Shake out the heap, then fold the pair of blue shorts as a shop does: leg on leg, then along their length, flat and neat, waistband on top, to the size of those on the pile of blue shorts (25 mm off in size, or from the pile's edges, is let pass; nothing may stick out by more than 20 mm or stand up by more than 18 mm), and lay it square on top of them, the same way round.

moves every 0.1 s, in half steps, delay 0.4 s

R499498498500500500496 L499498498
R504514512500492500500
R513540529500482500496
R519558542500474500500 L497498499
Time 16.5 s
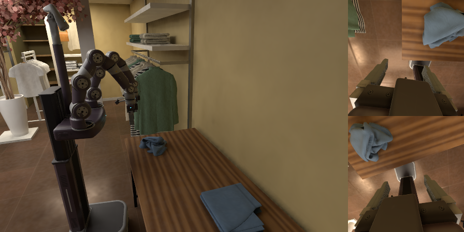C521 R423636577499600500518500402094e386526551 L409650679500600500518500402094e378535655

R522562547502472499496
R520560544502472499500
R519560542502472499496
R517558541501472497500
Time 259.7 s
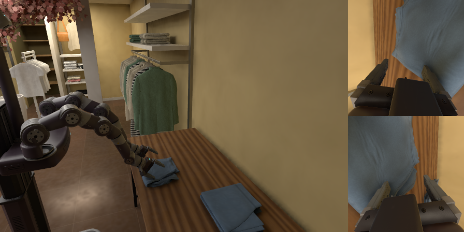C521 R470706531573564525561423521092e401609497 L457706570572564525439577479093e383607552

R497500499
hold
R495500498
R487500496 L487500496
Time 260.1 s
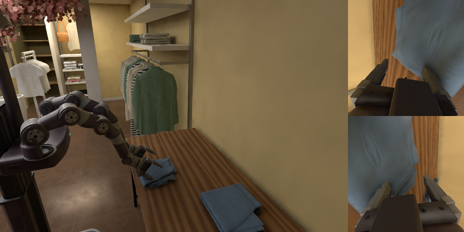C521 R467706530572564525561423521092e400607498 L454706569572564525439577479093e383606551

R475500491 L476500492
R464500487 L464500487
R457500486 L459498485
R454500486 L454500486
R454500486 L454500486
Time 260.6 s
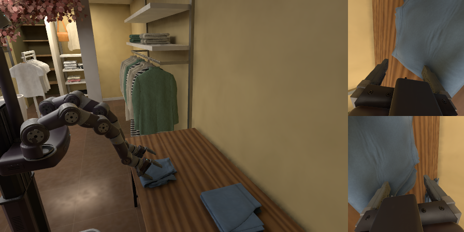C521 R467707530572564525561423521092e400607498 L453706568572564525439577479093e383606551

R454500486 L456500485
R456502485 L458500484
R461502486 L462500488
R470500491 L470500491
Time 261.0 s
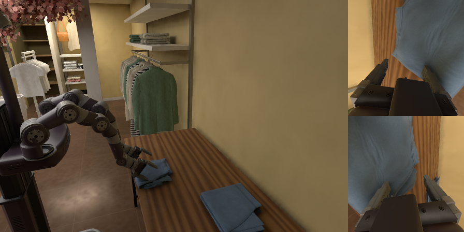C521 R458707527572564525561423521092e397604499 L444706565573564525439577479093e381603549

R481500494 L483500493
hold
L497500499
hold
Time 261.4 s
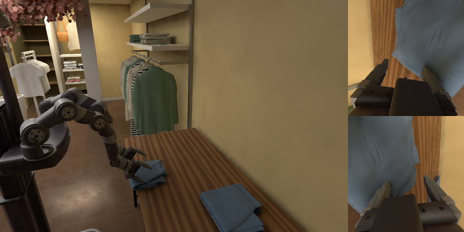C521 R450706524573564525561423521092e395602499 L437706563572564525439577479093e381601547

hold
hold
hold
hold
hold
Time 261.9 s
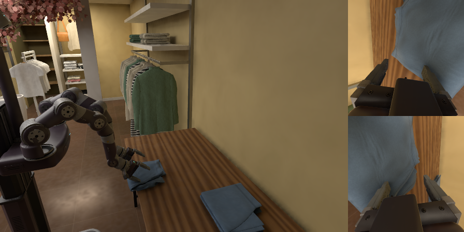C521 R448706524573564525561423521092e395602499 L435706562572564525439577479092e380601547

hold
R498488496 L499490498
R498476496 L499480498
R496470497 L497472499
R496470497503500501500 L496470500
R488468490 L487466498499500498500
R477470482500500500500 L475462495
R466474473 L458464493
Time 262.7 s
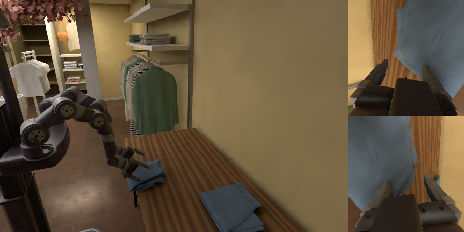C521 R448703523572565525561424521093e394598499 L435703562572564525439576479093e380598547

R457480466 L447472494500500500500
R456490455 L439486496
R457498448 L437498497
R461504451 L440504497
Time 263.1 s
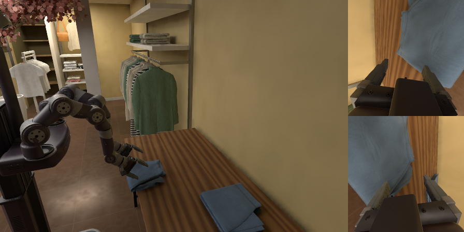C521 R445698521572565525561424521093e394593498 L431697561573564525439577479093e379592546

R464508458 L446508496
R469516471503500496500 L457518495501500497500
R474524484503500492500 L470530495503500492500
R481534494502500490500 L482542496504500491500
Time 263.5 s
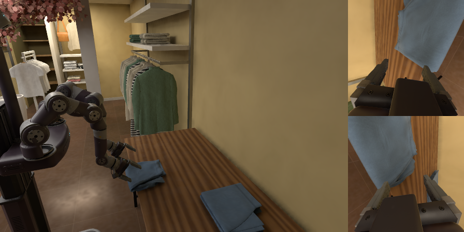C521 R436696511572565525561424521093e392590495 L419694560573564525439577479093e377588546

R487542498502500490500 L487550496504500491500
R493548499505500488500 L494554497503500489500
R497550499506500486500 L496554497503500485500
R499548498506500486500 L497548499505500484500
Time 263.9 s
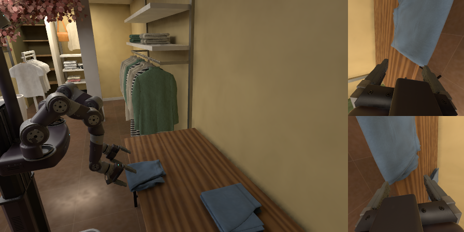C521 R430700506574562526558421520093e392594493 L411699559575561525442579480093e376594544

R500540500505500484500 L500540500505500484500
R503528501506500481500 L503526501506500481500
R506514503507500478500 L505514502507500478500
R509504504509500478500 L509506504509500478500
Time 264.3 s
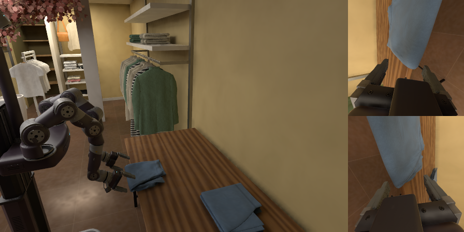C521 R430711506580554528551416517093e390609494 L410711559580554527449584482093e374610542

R513500504509500478500 L513500504509500478500
R516496505507500478500 L514496506507500478500
R516494505505500479500 L514494506508500480500
R516492505508500480500 L516492505508500480500
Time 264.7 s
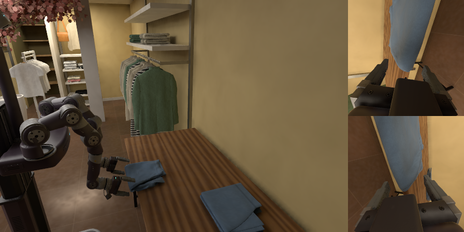C521 R431716506587538531536408512093e386626493 L412716560587538530464592487093e370626541

R513492504506500481500 L514492506506500481500
R508494503505500488500 L509494504
L503498501502500495500
R500498500
